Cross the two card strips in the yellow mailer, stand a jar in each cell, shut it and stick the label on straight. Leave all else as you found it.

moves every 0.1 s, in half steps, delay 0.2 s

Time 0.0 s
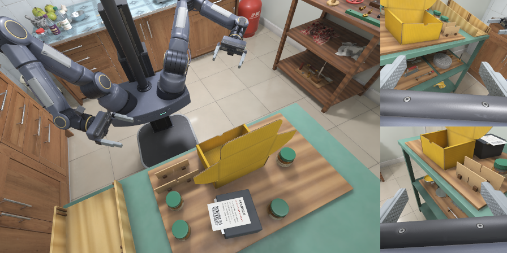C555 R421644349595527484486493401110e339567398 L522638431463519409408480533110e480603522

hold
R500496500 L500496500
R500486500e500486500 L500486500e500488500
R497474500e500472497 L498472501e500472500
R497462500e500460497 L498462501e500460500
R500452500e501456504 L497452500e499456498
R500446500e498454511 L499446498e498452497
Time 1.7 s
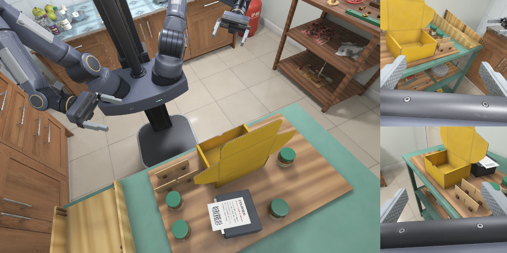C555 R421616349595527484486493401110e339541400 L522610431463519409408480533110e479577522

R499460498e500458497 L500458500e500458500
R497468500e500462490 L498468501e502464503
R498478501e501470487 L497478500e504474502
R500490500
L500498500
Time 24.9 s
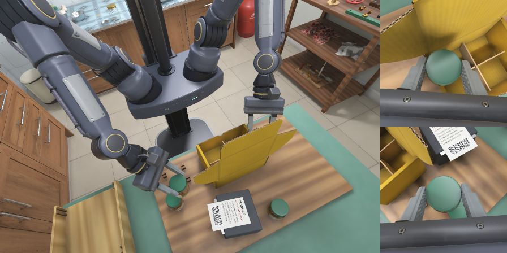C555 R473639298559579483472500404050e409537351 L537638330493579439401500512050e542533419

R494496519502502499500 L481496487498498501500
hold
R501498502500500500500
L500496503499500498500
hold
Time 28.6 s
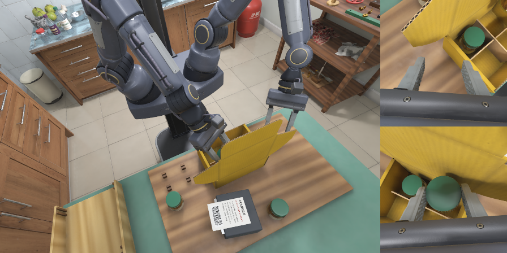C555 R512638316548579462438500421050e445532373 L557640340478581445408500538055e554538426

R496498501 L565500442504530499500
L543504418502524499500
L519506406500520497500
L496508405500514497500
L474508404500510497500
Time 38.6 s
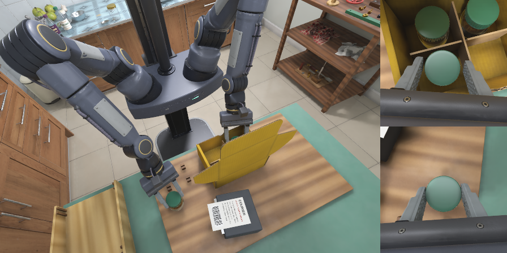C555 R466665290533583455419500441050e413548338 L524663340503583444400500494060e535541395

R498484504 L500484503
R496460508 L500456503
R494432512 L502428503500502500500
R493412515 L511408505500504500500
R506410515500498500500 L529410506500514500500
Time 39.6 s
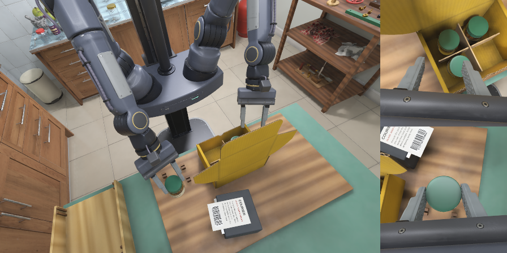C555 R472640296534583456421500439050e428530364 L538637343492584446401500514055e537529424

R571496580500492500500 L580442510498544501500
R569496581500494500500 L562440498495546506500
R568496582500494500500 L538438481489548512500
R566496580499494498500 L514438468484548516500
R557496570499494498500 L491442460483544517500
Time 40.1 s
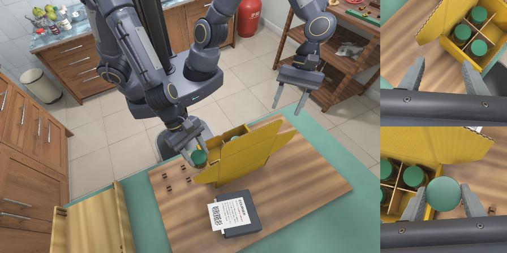C555 R492638317537583458425500434050e442528381 L559621345469582451415499552055e545531433

R547496560 L474442450482542520500
R530496540500498500500 L468446447482540523500
R513496518500498500500 L465448447482540523500
L467452450482538520500
L472462461484528516500
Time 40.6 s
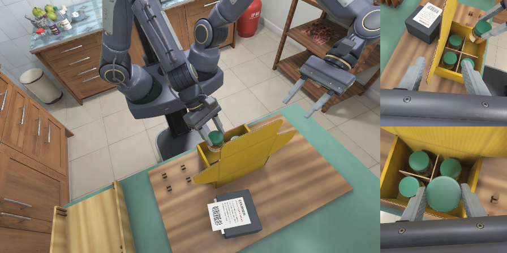C555 R505638332538583459428499431050e452531398 L556606332437565458443497582055e555540422

L481472477489518512500
L489486491
L494496499498502501500
hold
hold
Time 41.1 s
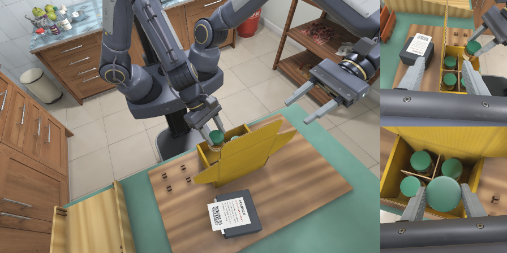C555 R505638332538583460428500430050e452531399 L552599325423554466460500592055e561548412

hold
hold
R496498501 L494498499
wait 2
L497498502
hold
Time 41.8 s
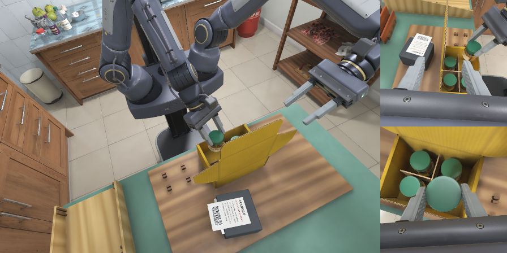C555 R504638332538583460428500430050e452530399 L551599324423554466460500592055e561548412

R497500500 L497498502500500500460
R497522500 L492502499500500500460
R496546501 L485506496502500499460
R496564501 L481510494
R496570501e496526380 L482510495500502500469
R497568502e505536396 L479512495500502500500
R501564504502500499500e510544410 L474514491
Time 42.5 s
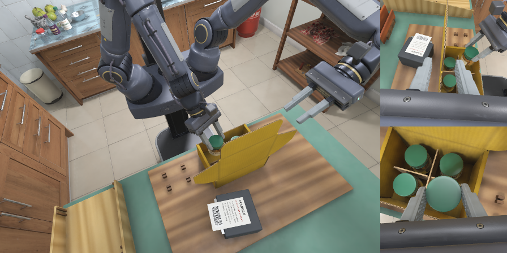C555 R504647332538583459428499431050e451532383 L549601324423555466460500591027e560548411

R500554503e512540430 L465520488
R497536502e510530456 L461524486499500498500
R497518502e507516478 L468518493487500495500
L477510499473500490500
L489502505458500486500
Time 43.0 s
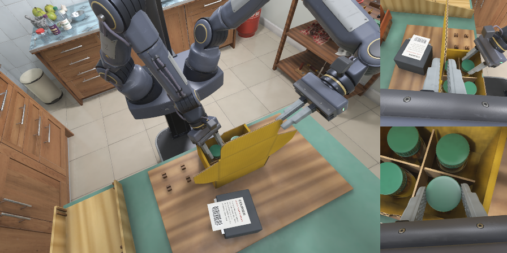C555 R504663332538583460428500431050e454541362 L542606320423555467460500592010e559548409

L494500509448500482500
L494500512442502480500
L492500513441502478500
L494502512450502481500
L496502508462502485500
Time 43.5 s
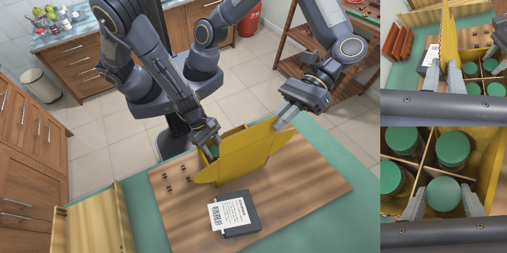C555 R504664332539583460428500431050e454542361 L539607321430547447464541584012e560544420

L496502505466502487500
L496502505468502489497
L496504508469502490500
L494504509469502490506
L494504509468504489500
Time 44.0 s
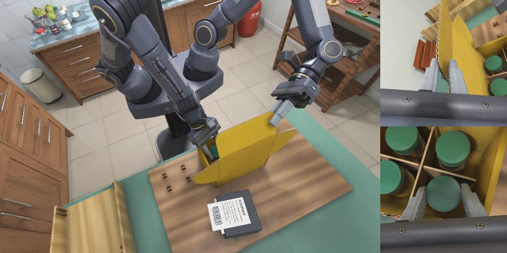C555 R504664332539583460428500431050e454542361 L538608324434534433473573563014e563545428

L494506509465504488500
L494508512455506485500e542546517
L490512514445508480500
L490516514441508478500
L492518513439508477500
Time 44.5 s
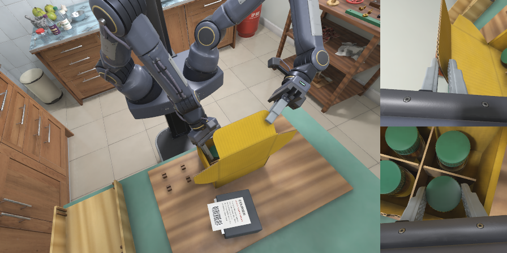C555 R504664332539583460428500431050e454542362 L537611327435517426487594533013e573556433

L493520510438508475500
L493520507439510472500
L495522503440510471500
L495522503442508473500
L496520501446506475500
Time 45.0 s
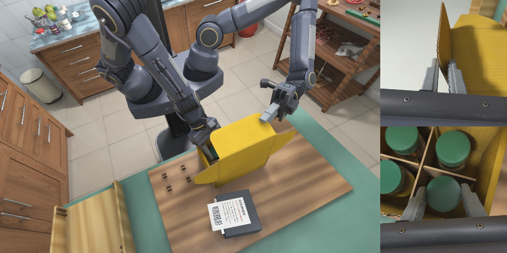C555 R504664332538583460428500431050e454542362 L536616329430494429508598484013e583573434

L497520500450506474500
L498516497461506479500
L498510497470504485500
L497504500484502492500
L496500501495502496500
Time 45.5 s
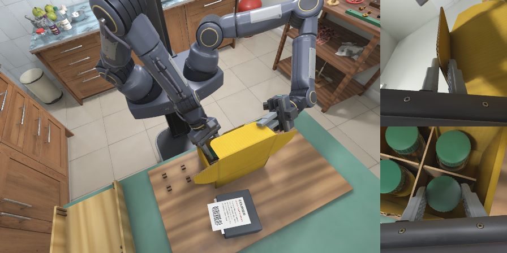C555 R504664332538583460428500431050e454542362 L536622329423480440526577441012e588591430

hold
hold
R498500501500500500510 L497498500500500500540
R498500501500500500505 L497498500500500500540
L496498501498500501540
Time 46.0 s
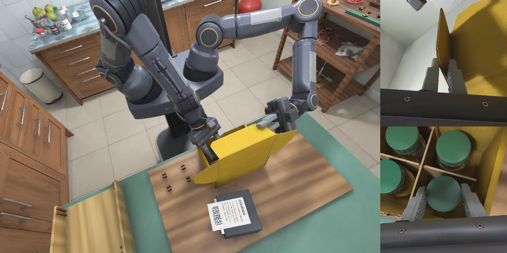C555 R504664332538583460428500431050e454542362 L536622329421479442528571436012e588593429

L497498502497500500540
L497500502499500498540
L498500501500500500527
hold
hold
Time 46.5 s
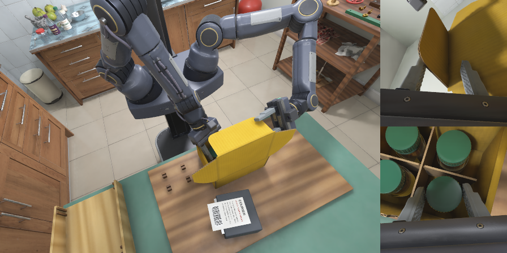C555 R504664332538583460428500431055e454542362 L536622329421478442528571435052e588593429

hold
hold
R498486501 L507502507
R498460501 L527506520
R494432499499498498500 L543510533506498501500
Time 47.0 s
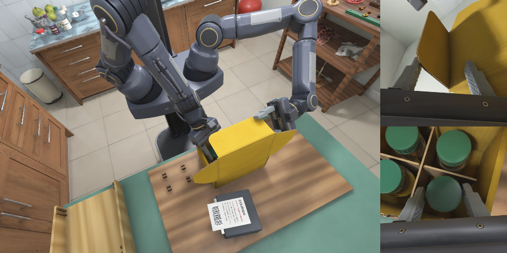C555 R504664332538583460428500431055e454542362 L536622329421478442528571435065e588594429

R490414497500494500500 L553510536519496506500
R479414488501482502500 L552508529534494510500
R463430479501462502500 L547508521548492515500
R445448468500448503500 L542506514554490518500
R435454460500442503500 L542506512558488520500
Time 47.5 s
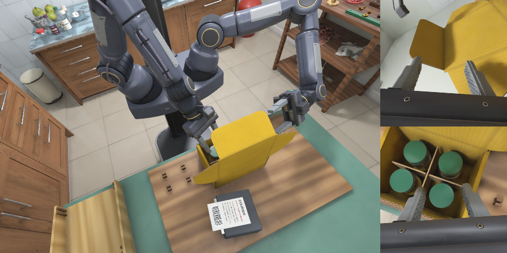C555 R502645331542583464435500424055e446531377 L549625337425485436526583451064e588589436

R433454461500438503500 L546508517561486521500
R433454464502436503500 L545508519561486521500
R435456463502436503500 L543508519560488519500
R436458457501438504500 L543508516560490519500
R449458448501440504500 L541508510561488521500
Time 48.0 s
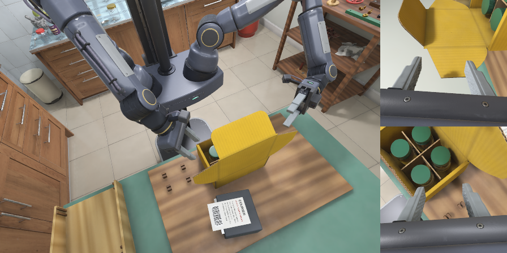C555 R485633320552585492486499401055e419528368 L561628341434510426510599505064e582571440

R472462436502444503500 L534508500561488521500
R501472426501454502500 L528506488560488519500
R532486421501470502500 L524504475560488519500
R550504435501482502500 L521502463561486521500
R547530467500492500500 L515502452561486521500
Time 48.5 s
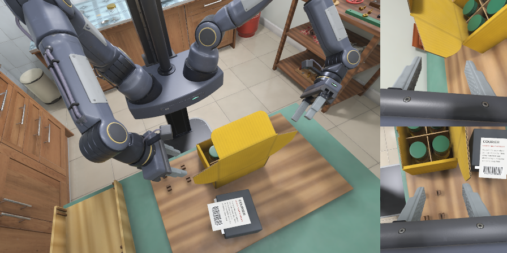C555 R478623303547586517534500406055e418533356 L572630341437539433489581557064e575559433

R538544495 L508502445561488521500
R529546509 L505502445561488521500
R520536511 L502504444558486520500
R509520506 L495510447554488518500
L487514453546490514500
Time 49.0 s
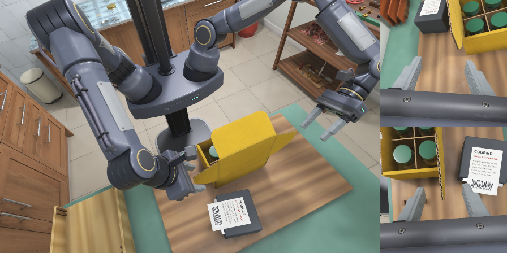C555 R489633297546587520540500408055e428543346 L576631327434559454469534589064e571561413

R497498502 L483514463534492510500
L484510474522494507500
L491506491
hold
L500498503500500500500
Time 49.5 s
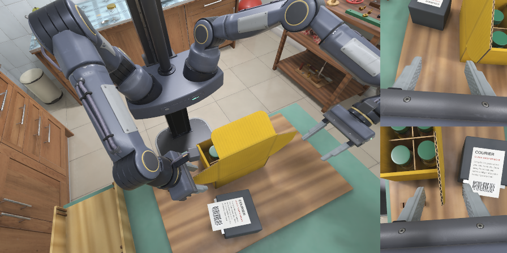C555 R490634297546587520539500408055e429543345 L573635317430565470461500592064e568573394

hold
hold
R498498501500500500460
R500498503500500500460 L497498502
R500498503500500500460
hold
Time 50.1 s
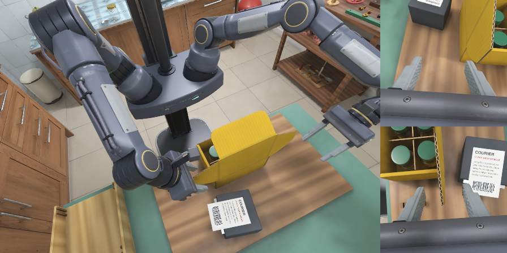C555 R490634297546587520539500408055e429543345 L573635317430565470461500592064e568573394

R497500502500500500460
R497500502500500500463
hold
R498498501
hold
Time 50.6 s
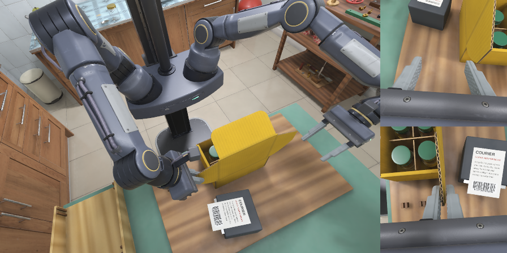C555 R490634298546587520539500408003e429543345 L573635317430565470461500592064e568573394

hold
R498498501 L494498502
L488498501
L478498501
L464498501498498501500
R497498507499510498500 L460498506497500500500
R494498516499530498500 L470496516496504498500
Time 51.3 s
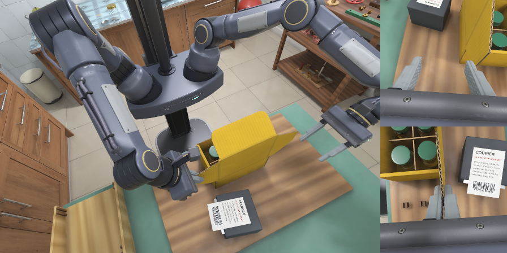C555 R490634298546587520539500408002e429543345 L571635317430565470461500592064e568572394

R493498525500544500500 L480494524493506497500
R495498528502550499500 L484496526493506497500
R496498530502552499500 L481496525493506497500
R500496527500552500500 L476496522492508496500
R504496527501550502500 L473496517490510497500
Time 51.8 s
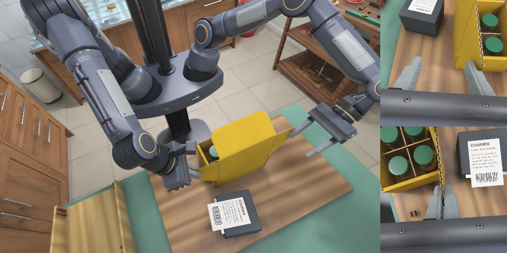C555 R489634302550586506512500401002e426537352 L564634320430564469463505593064e566564399

R504496527501550502500 L470496516489510495500
R507496527500550500500 L470494514489510495500
R508498526500550500500 L469494512488510496500
R512498524501550502500 L470494509488510496500
R515498524501550502500 L471494508488512496500
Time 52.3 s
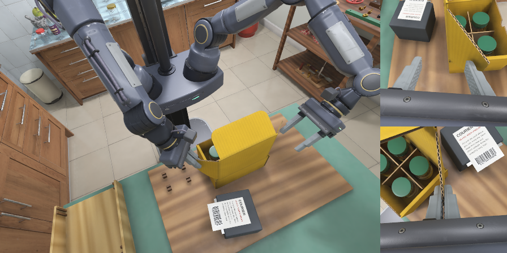C555 R490634309547586482465500406002e428530366 L557634325430565470472514595064e565558403

R516498523501550502500 L470494506487512495500
R517498520501550502500 L466492504487512495500
R518500519500548500500e602528597 L463492504487512495500
R520500518500548500500e614548610 L462490502487512495500
R520502518496544498500e604562610 L462490505484514494500
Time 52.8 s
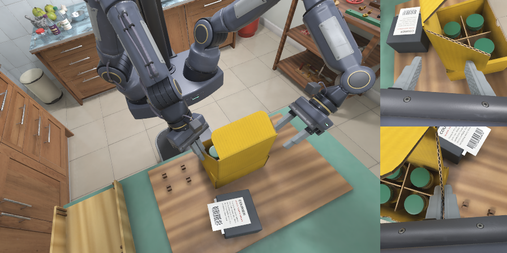C555 R493634314534587463426500433002e445529385 L550632326430564469483527595064e564555406

R515506518489536495500e580562596 L456492507483516493500
R508510519483524493500e547544570 L461494510483514493500
R502512516481508491500e515516536 L473498514487510495500
R498514514481500491500e488492501 L483504517490508497500
R495518513481498491500e461462452 L485504518492508496500
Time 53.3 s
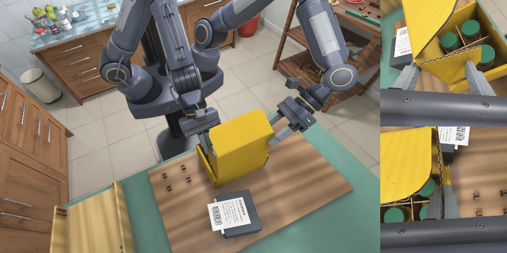C555 R497636319521581445406501466002e467542413 L540631328430564469499543590065e562550410

R492518513483498493500e439448403 L485504518492508496500
R492518513484498494500e444458390 L485506518492508496500
R494518512484498494500e472484412 L488506518492508496500
R495518511483498493500e500506441 L489506520490508497500
R497518510483500493500e516516457 L489504520490510497500
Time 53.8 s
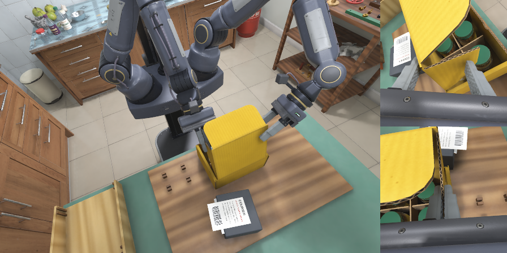C555 R496639322526568431406502465003e456533397 L537632332430564469506549587065e562549412

R497518510485500493500e527522469 L491504519493512493500
R497518507487498495500e529524468 L494504519490512490500
R496518508485498496500e524528447 L495504518490512490500
R496520508484498494500e517534424 L498502521490514485500
R495522506481498494500e520550403 L503502525488520476500
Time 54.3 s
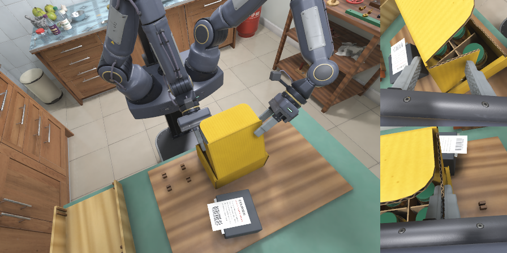C555 R495643325532553421407503465002e460537386 L535634337431566470517555581065e562548415

R496520505482498495500e516554408 L507500524489522474500
R496516505488498496500e512546430 L507498520491518477500
R497510502494500499500e506530459 L505498514495510486500
R498506501498500501500 L500498507497504495500
R498504501
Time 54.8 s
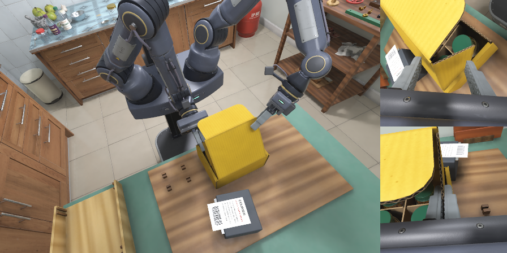C555 R494647327536536414407503463002e465549366 L537634342440576474541557571065e559543419

hold
hold
R498502501502500503512
hold
hold
hold
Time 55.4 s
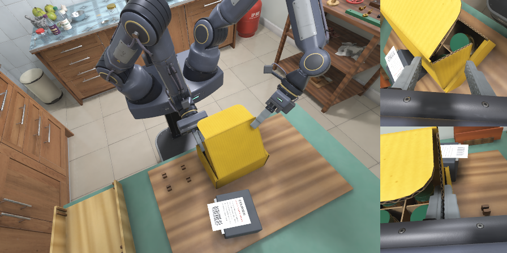C555 R494648327536535413407503463002e466551364 L537634343441576474543557570065e558543420

R494496509
R487488526
R481480543e491488509
R479478547e490488507
R471480535e486490498
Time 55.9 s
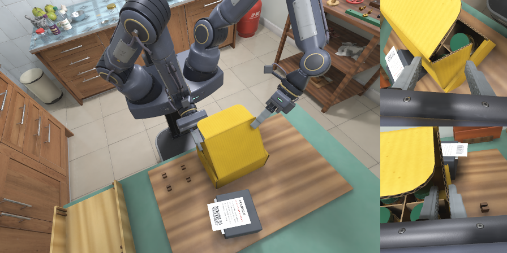C555 R493647329536536414407502463015e466549365 L537634343441576474543557570065e558543420

R458478513500498500500e471486484
R455476488501488504500e443476464
R465470471501474512500e399464447
R478466469501462519500e359454450
R488460476499456523500e341444483
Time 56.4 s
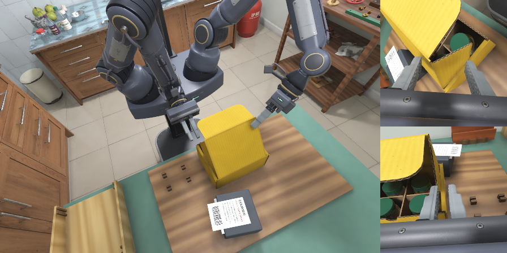C555 R485641335538537415409501459014e458545362 L537634343441576474543557570065e558543420

R496458491497452524500e348442524
R503460505498450526500e365448551
R509460516500450524500
R512462524500452524500
R512464528500450524500 L498500501
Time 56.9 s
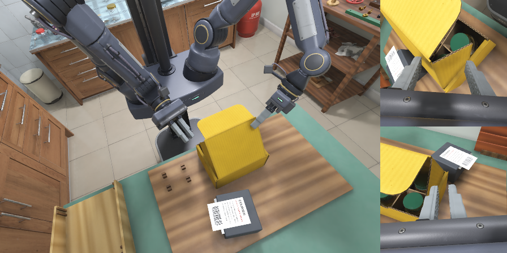C555 R483631330560547435434483427014e420531361 L537634343441576474543557570065e558543420

R514464530502450523500
R511468526502458523500
R511476522501468519500
R511484519500474514500
R513486518501476512500
